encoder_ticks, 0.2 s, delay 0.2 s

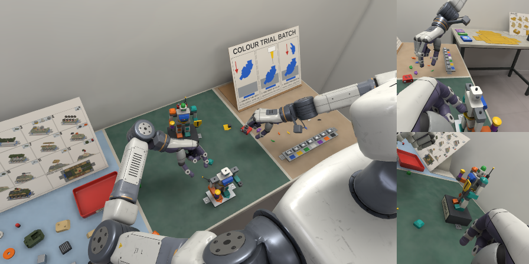R joints 85 65 -127 109 17 2 64, 476 -205 129, 9 31 -95, 69 67 28, 22, tips 15 21 124, 15 73 126, 7 43 74, -10 41 66, -21 39 59. L joints 41 31 -48 85 109 -91 -31, 410 82 186, -69 -15 -71, -11 99 -10, 25, tips 14 -19 124, 15 -75 125, 6 -43 74, -10 -40 66, -21 -39 59. Torso joints 805. Base. Camera 40 340 960, 51 -34 -79, -50 -87 5
3019,2792,607,3293,2245,2075,2775,22,15,21,124,15,73,126,7,43,74,-10,41,66,-21,39,59,2514,2405,1502,3011,3284,1011,1694,25,14,-19,124,15,-75,125,6,-43,74,-10,-40,66,-21,-39,59,805,0,0,2048

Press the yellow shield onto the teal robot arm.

3009,2727,652,3288,2318,1850,2851,22,15,21,124,15,74,126,7,43,74,-10,41,65,-21,39,59,2403,2531,1593,3167,3229,1105,1579,25,15,-19,124,15,-75,125,6,-44,74,-10,-41,66,-21,-39,59,805,0,0,2048
